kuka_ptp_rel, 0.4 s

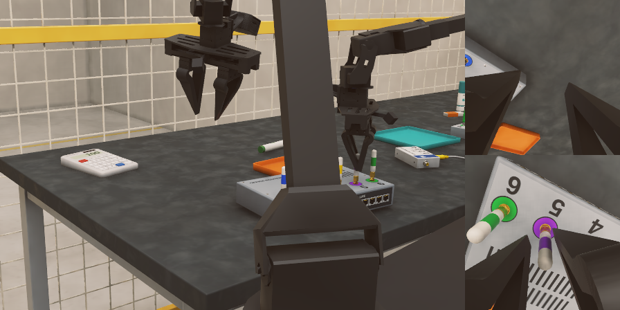R joints 53 40 63 0 78 24, 374 -49 82, -1 -2 -100, -49 87 -2, 19. L joints 32 22 73 0 74 -45, 487 204 193, 16 -11 -98, 96 24 13, 36. Camera -217 846 376, 69 -68 -26, -70 -71 2

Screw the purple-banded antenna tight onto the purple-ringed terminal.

R: PTP_REL {A1 0.08, A2 0.00, A3 0.04, A4 -0.08, A5 0.03, A6 -50.85}
